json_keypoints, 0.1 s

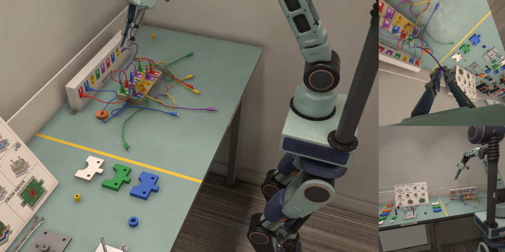R 617 154 1246, 21 43 -88, -82 56 8, 10. Base. Camera 27 1138 1928, 27 -69 -68, -93 -36 0
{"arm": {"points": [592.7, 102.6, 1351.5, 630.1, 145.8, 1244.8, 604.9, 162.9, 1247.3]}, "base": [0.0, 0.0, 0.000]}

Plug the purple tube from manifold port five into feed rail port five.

{"arm": {"points": [589.4, 50.8, 1355.5, 630.5, 90.4, 1249.4, 616.4, 104.5, 1251.2]}}
